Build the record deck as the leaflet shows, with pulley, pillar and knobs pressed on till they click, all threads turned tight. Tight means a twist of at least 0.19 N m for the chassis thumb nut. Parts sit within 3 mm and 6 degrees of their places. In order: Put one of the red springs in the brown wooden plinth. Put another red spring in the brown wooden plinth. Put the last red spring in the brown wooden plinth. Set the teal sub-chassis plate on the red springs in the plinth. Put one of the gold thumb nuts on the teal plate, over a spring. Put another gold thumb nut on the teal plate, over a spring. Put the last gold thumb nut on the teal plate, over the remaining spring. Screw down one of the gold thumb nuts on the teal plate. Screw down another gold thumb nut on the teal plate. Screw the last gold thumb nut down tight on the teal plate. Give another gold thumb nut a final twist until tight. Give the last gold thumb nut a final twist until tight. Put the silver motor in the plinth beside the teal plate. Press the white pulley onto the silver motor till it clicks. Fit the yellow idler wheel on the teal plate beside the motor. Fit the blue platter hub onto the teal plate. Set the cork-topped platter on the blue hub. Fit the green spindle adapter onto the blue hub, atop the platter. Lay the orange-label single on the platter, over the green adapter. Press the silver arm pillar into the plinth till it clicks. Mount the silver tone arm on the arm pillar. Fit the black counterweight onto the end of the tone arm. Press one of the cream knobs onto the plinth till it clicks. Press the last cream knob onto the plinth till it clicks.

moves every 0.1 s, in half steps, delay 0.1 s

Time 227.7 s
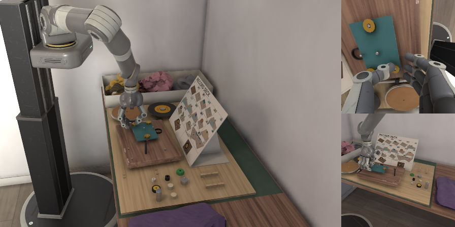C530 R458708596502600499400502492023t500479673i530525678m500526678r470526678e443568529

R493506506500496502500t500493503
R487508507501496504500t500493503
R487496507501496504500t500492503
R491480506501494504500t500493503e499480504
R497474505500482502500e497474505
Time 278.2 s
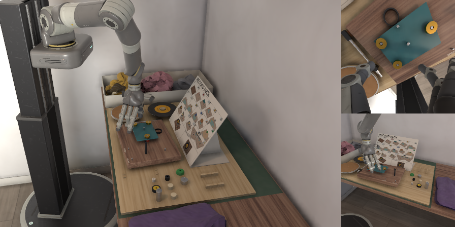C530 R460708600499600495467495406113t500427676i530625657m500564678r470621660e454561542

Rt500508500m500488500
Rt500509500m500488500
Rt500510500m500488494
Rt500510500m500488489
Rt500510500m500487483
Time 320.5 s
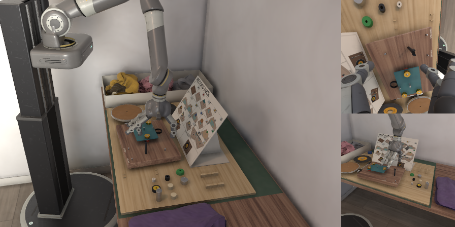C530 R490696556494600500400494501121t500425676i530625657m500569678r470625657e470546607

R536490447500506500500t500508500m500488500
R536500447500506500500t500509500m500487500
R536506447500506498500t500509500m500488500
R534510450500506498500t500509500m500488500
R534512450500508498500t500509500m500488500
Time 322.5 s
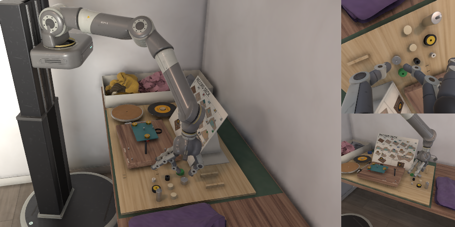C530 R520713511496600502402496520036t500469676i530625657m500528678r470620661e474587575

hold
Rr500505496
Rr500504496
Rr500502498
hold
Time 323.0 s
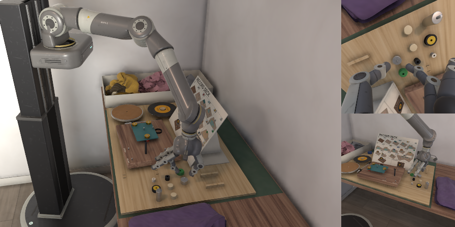C530 R520713512496600502402496520039t500468676i530625657m500530678r470624658e474587575

R500506500
R502522500498500498500
R502536500
R502542500
R502538500
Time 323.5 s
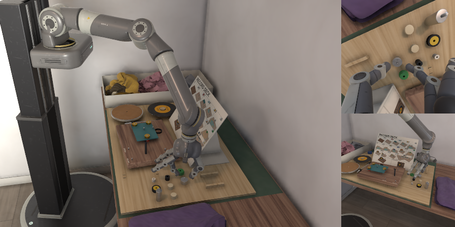C530 R521719511496600501402496520039t500468676i530625657m500530678r470625657e474593574

R500528500
R500514500
R500504500
R500502500
hold
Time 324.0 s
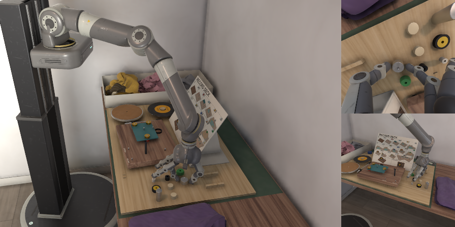C530 R521724511497600501402497520039t500468676i530625657m500530678r470625657e473596573

hold
Rt500505500m500495500
hold
Rt500505500m500495500
Rt500505500m500495500
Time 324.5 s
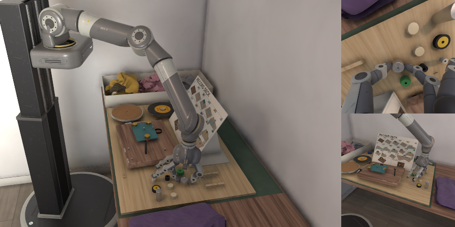C530 R521724511497600501402497520030t500472676i530625657m500526678r470625657e473596573

Rt500505500m500495500
Rt500502499m500498499
Rt500505498i500498502m500491497r500496503
Rt500509496i500494505m500485494r500493506
Rt500511496i500491508m500482494r500493506
Rt500512496i500492507r500492506
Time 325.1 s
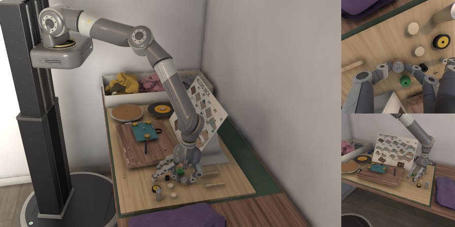C530 R521724511497600501402497520026t500475675i530619662m500524678r470619662e473596573

Ri500492506r500492506
Ri500492506r500492506
Ri500494504r500492505
Rr500492505
R500490500t500511497r500492505
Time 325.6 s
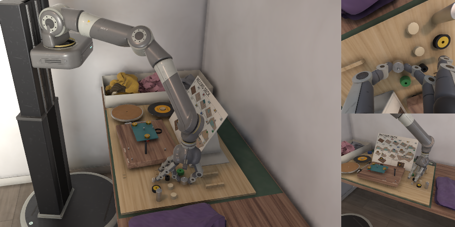C530 R521724511497600501402497520026t500475675i530608670m500524678r470607670e473596573

R500472502500498500500i500497502r500492505
R500456510500494500500i500495503r500493504
R502450528500482500500r500496502
R503452551500468500500
R502456573500454502500
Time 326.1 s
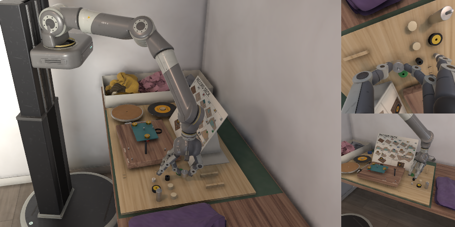C530 R521713517497600500400497507026t500475676i530603673m500524678r470599675e475583579

R497464591498442502500i500498501r500498500
R494470593498438500500
R490476594500438502500r500498501
R484480594500438502500i500498501r500498501
R480482595502436502500
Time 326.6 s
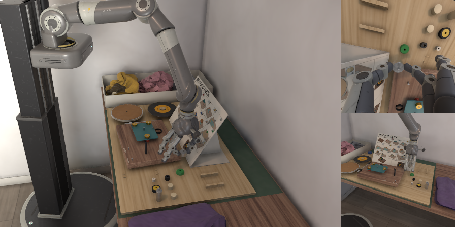C530 R519706542498600497413497451026t500475676i530602674m500524678r470596676e476564595

R475484593502434502500
R470488588500436502500
R466492587500436500500
R462494586500436500500
R455496586502436502500
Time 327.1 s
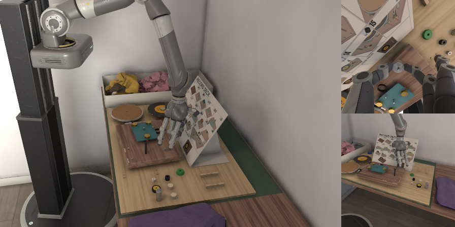C530 R512703565500600496453497412026t500475676i530601674m500524678r470595676e472552601

R450498582502438502500
R449504577500440502500
R448508571500442502500
R451512564502448502500
R456518551502458502500
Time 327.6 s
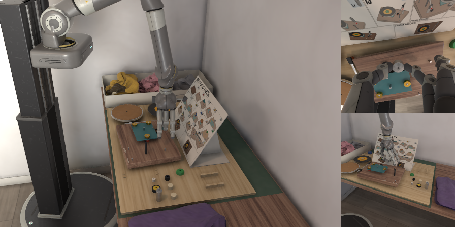C530 R497704588501600497514497401026t500475676i530601674m500524678r470595676e468541604

R465522536502468500500
R475522526502478500500
R487520515500488500500
R495514505
R498508502
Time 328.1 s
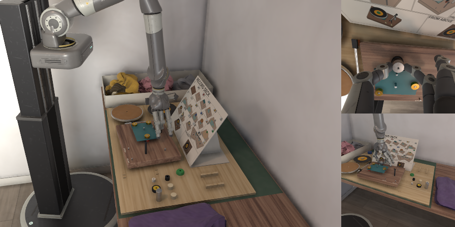C530 R491710594501600497533497406026t500475676i530600674m500524678r470595676e469544604

R500502500
hold
hold
R500500500500498500500
hold
hold
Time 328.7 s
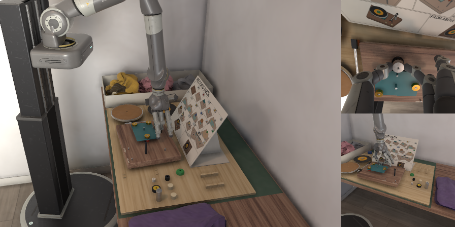C530 R491710594501600498533497406026t500475676i530600674m500524678r470595676e469545603

hold
R500502500
R502506502498502502500
R502510502
R500510500
R500510498
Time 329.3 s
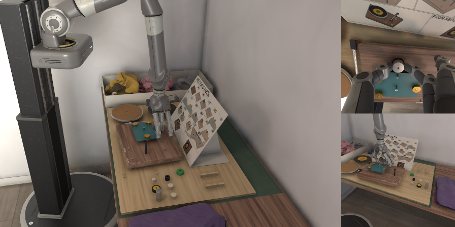C530 R491712595500600497532497405026t500475676i530600674m500524678r470595676e470547605

R500510498
R500512500
R502510500
hold
R500500500
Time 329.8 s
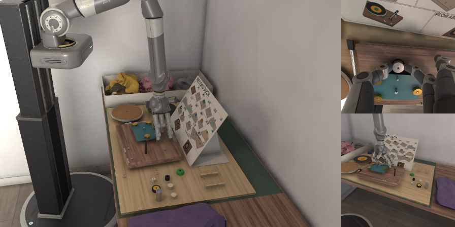C530 R491714595500600497532497405026t500475676i530600674m500524678r470595676e471548605

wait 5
Rt500507498i500499500m500488497
Rt500502499i500499500m500497499
Rt500499500i500501500m500501500
Rt500497500i500501500m500502500
Rt500496500m500503500
Rt500494500i500502498m500505500r500504498
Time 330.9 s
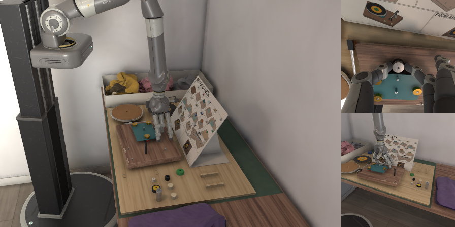C530 R491714595500600497532497405030t500473676i530601674m500526678r470595676e471548605

Ri500512492m500504500r500516491
Ri500514491r500520489
Ri500516489r500520488
Ri500513490r500515489
Ri500510492
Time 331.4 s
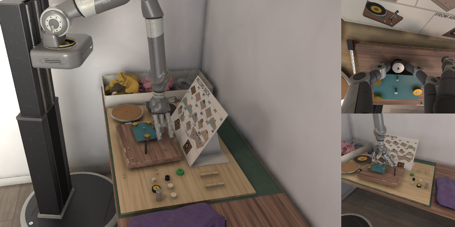C530 R491714595500600497532497405040t500467676i530616664m500530678r470617664e471548605

Rr500505496
R500494498i500503497r500505496
R500482498r500505496
R500468500i500501499
R502456500
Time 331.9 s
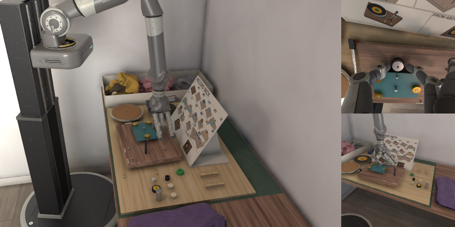C530 R491710594501600497533497405040t500467676i530624657m500530678r470624658e469545605

R500458500
R500478500
R500498500
R500508500
R500510502
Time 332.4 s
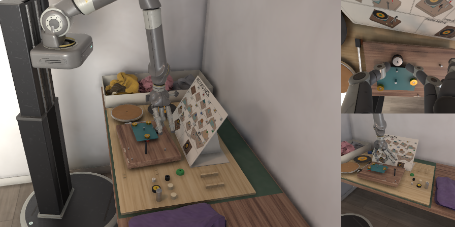C530 R491705594500600497533497405040t500467676i530624657m500530678r470625657e467541606

hold
R500502500
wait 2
Rt500499500m500501500
Rt500488504m500512503
Rt500467506m500532505
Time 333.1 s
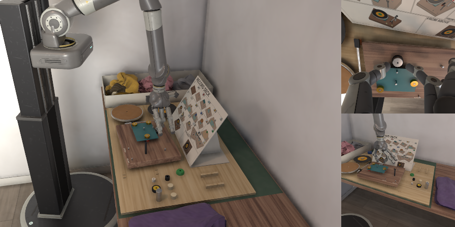C530 R491706594500600497532497405041t500467676i530624657m500531678r470625657e468541606

Rt500454503m500549501
Rt500452497m500548497
Rm500531495
Rt500480494
hold
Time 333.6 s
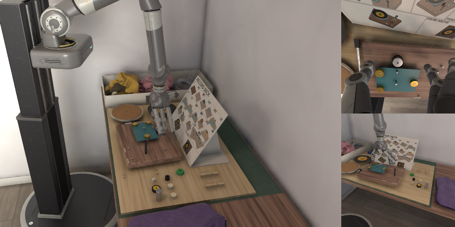C530 R491706594500600497532497405151t500413678i530624657m500588679r470625657e468541606

Rt500496498
R499496496500502500500t500503499m500495499
R500488482500506500500t500511500m500489500
R499482467500512500500t500512500m500489500
R498482453500518500500t500511500m500489500
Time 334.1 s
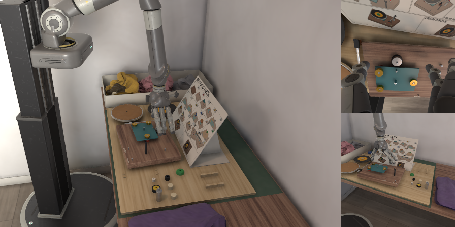C530 R491705593500600497531497405147t500413676i530624657m500584679r470625657e467540605

R496486444500522500500t500508499m500490499
R497490441502522500500t500506499m500490499
R497494441502522500500t500506500m500489500
R497496441500522500500t500506500m500488500
R498498443500522500500t500507500m500488500
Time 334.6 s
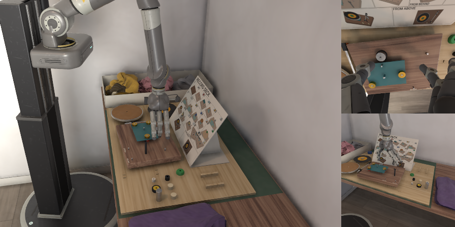C530 R490701577500600498509498400115t500427676i530624657m500565678r470625657e466538593

R498498443500522500500t500508500m500488500
R497498441500522500500t500509500m500488500
R497500441500522500500t500509500m500488496
R497502441500522500500t500509500m500488491
R497504441500522500500t500509500m500487485
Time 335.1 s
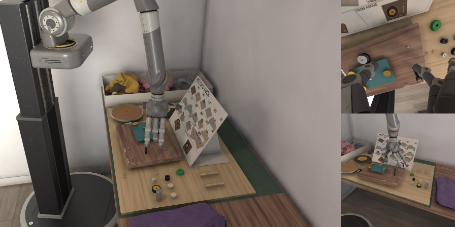C530 R490701561499600498488498401085t500438676i530624657m500546676r470625657e465540584

R497504441502522500500t500510500m500488486
R498506443502522500500t500510500m500489491
R498506443500524500500t500511495m500490496
R498508443500524500500t500512489m500494499
R498510443500522500500t500512485m500494500
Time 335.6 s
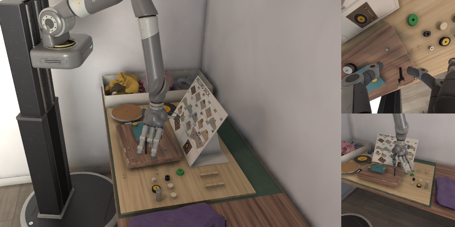C530 R489703545499600499466499406052t500452674i530624657m500528660r470625657e465544575

R497510441500520498500t500512486m500495500
R497512441500522498500t500510491m500495500
R498516443500522500500t500508496
R498518445500522500500t500506499
R498522445500520498500t500505501
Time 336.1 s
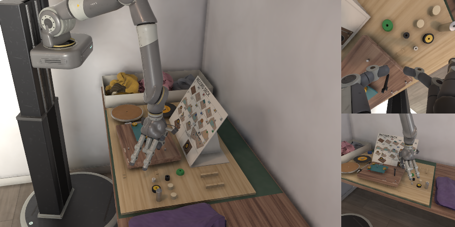C530 R489706530499600500449500414030t500468657i530624657m500522660r470625657e465549569

R497526447500520498500t500507501
R497532449500520500500t500503500i500499501m500497499r500499501
R498536455500518500500t500501500i500501500m500499500r500500499
R499542466498512498500t500501499m500498499r500499500
R499542476498508498500t500504498i500496504m500495497r500496503
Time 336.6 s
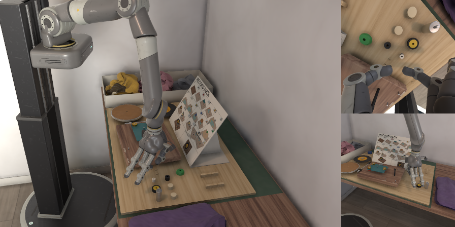C530 R488715515499600500433500426022t500474658i530625657m500520660r470624658e466562560

R499532488t500503500i500499501m500501500r500501499
R501520496500502500500i500501499
hold
R500502500
Ri500502498r500501500
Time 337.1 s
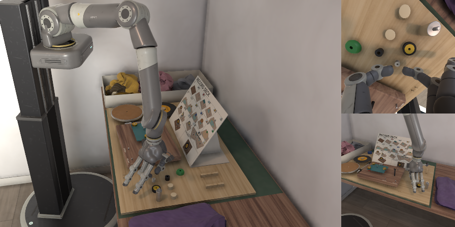C530 R488722513499600500430500428020t500477658i530623658m500520660r470624657e466568558

R500500500
hold
hold
R502512502
R504524501
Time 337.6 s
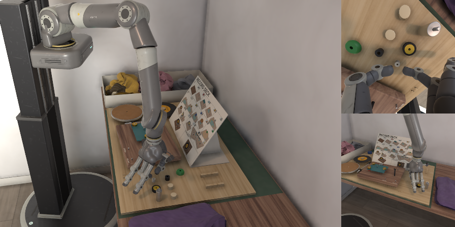C530 R488722513500600500431500428020t500477658i530623659m500521660r470625657e466568558

R502532502
R500530500
R498522500
R500512500
hold
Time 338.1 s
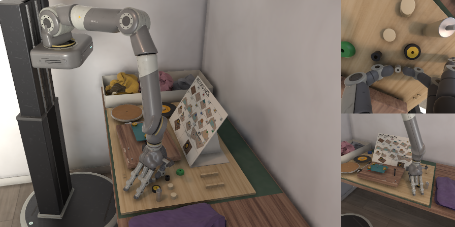C530 R488729513499600500431500428020t500477658i530623659m500521660r470625657e467574557

R500502500
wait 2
Rt500504500i500502498m500496500
Rt500505500
Rt500505500m500495500
Rt500504500m500495500
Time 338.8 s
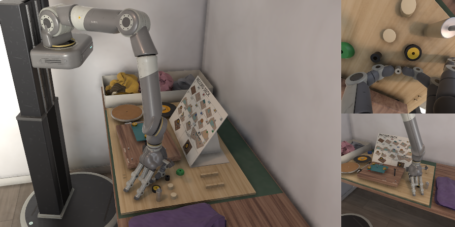C530 R489729513500600500431500428015t500479658i530622659m500518660r470625657e467575557

Rt500500499m500498499
Rt500502498i500500499m500494497r500497502
Rt500505496i500496503m500489494r500493506
Rt500507496i500493506m500488494r500492506
Rt500508496i500493505m500488494r500492506
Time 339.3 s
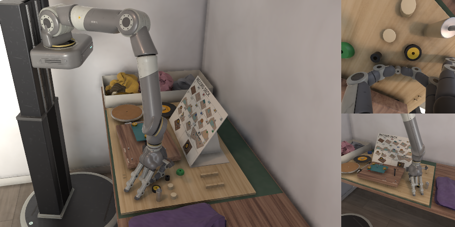C530 R488729513500600500431500428010t500481657i530619662m500515659r470622660e467575557

Ri500493505r500492506
Ri500493505r500492505
Ri500492505m500488494r500492505
Ri500492505r500492505
Ri500492505r500492505
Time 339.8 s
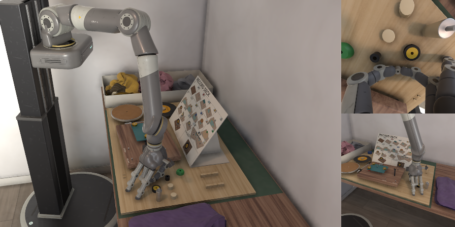C530 R488729513499600499430498428009t500482657i530614666m500515659r470613666e467574558

R501500504i500492505r500492505
R501484504
R504466507503498497500i500492505r500492505
R511452522502492498500i500492505r500492505
R520448543502484498500t500507497r500491504
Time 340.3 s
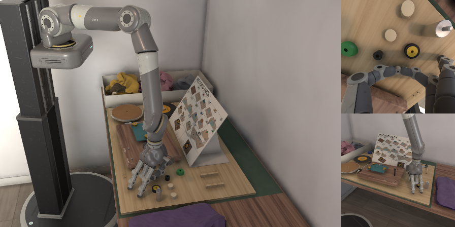C530 R489724514499600499432499427009t500482657i530604672m500515659r470603672e467568560

R530452571502472500500
R537460592500464502500i500499500r500495502
R536466607500458502500
R528472611500456500500
R520478610500456500500i500497501
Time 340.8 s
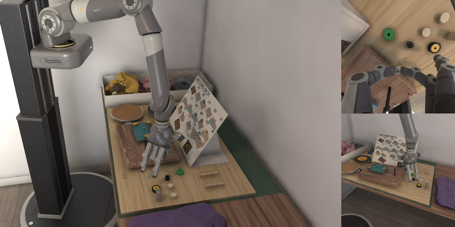C530 R497713534500600500454500411009t500482657i530599675m500515659r470595676e469557572

R512482612500456502500
R504486614500456502500
R495490616502456500500i500497501
R486492612500458500500
R478494607500460502500
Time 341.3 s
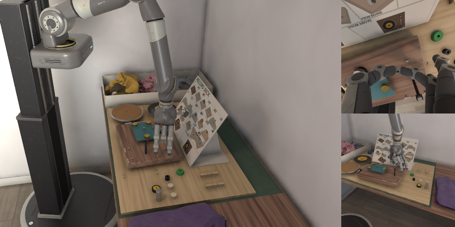C530 R498708568500600499499499400009t500482657i530595676m500515659r470594676e469546591

R477500599502464502500
R475504583502468502500
R477506562500474500500
R482510549500482500500
R486512532500488500500
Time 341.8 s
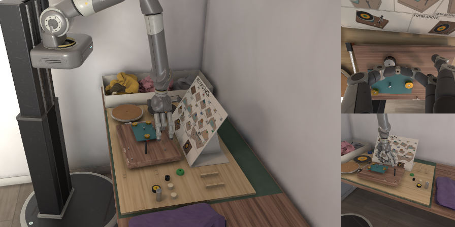C530 R492709591500600499529499404009t500482657i530594676m500515659r470594676e469544602

R493510516
R497506505
hold
hold
R500502500500498500500
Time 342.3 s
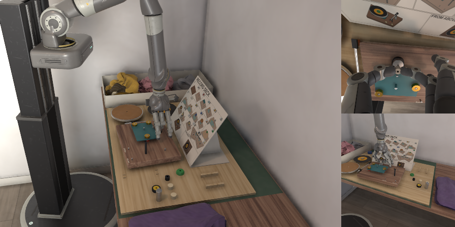C530 R491710594500600499533499405009t500482657i530594676m500515659r470594676e470545603

hold
R500500500
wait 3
R500502500
R500506498498502498500
R502510498496502499500
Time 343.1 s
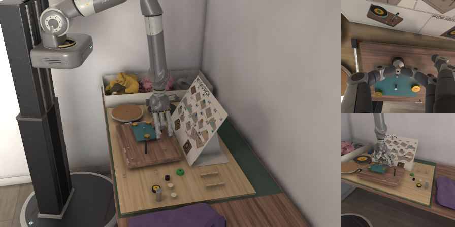C530 R491711594500600498533498406009t500482657i530594676m500515659r470594676e470546603

R502510500
R502510500
R500512498
R500512498
R500510500
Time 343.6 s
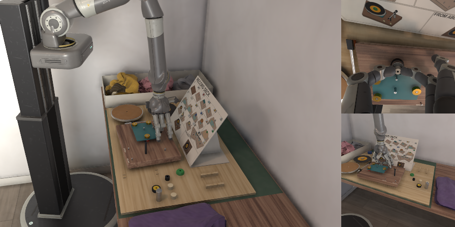C530 R491714594500600497533497405009t500482657i530594676m500515659r470594676e471548604

R500508500
R498506500
R500498500
hold
hold
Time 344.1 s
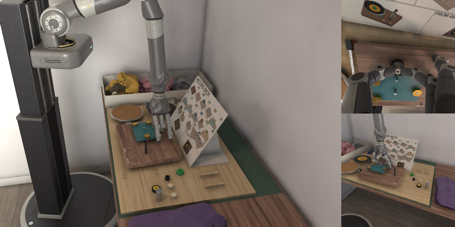C530 R491715594501600497533497406009t500482657i530594676m500515659r470594676e471549604

hold
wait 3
Rt500511495i500503499m500482490r500502499
Rt500517491m500474482r500503499
R500502500t500518490i500501499m500472481r500502499
R500504500i500499500m500471481r500500501
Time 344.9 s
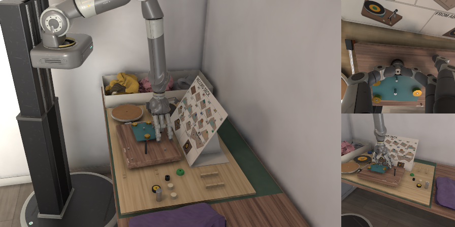C530 R491715594500600497533497406008t500483657i530597675m500514659r470597675e471549604

R500506500r500498501
R500510500t500518490i500499501
R500514500
R500518500
R500522500
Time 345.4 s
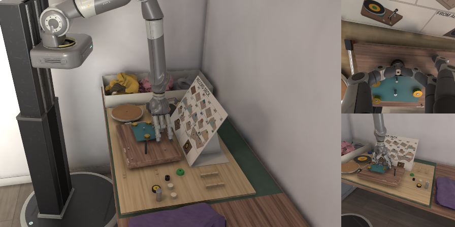C530 R491715594501600497533497406007t500484655i530595676m500515658r470595676e472550604

R500522498
R502500500
hold
hold
R500504498
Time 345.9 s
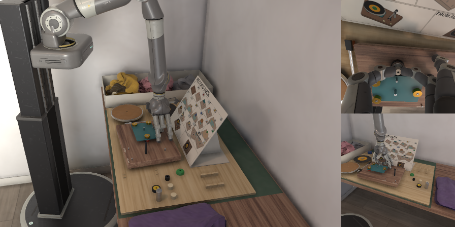C530 R491715594501600497533497406007t500484656i530595676m500515659r470595676e471549604

hold
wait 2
Rt500513493m500477487
R500502500t500505498m500491497
R500504500t500499500m500500501
R500502500t500498500m500501500
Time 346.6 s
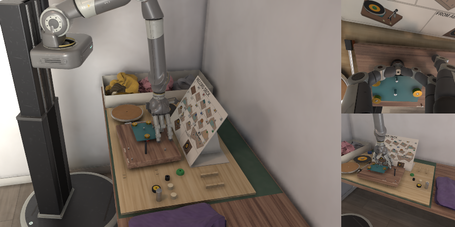C530 R491715594501600497533497406009t500483656i530595676m500515659r470595676e471549604

R500490498t500497500m500502500
R500478498t500497500m500503499
R498476500
R497484503
Rt500499500i500512494m500502500r500512494
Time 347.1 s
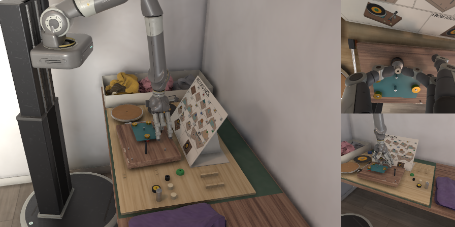C530 R491711594501600497533497406016t500479656i530595676m500519659r470595676e470545605

R498500500t500498501i500517491m500502501r500517491
Ri500521487r500517490
Ri500515489r500516489
Rt500504501i500514489m500497500r500515488
Rt500505501m500496500
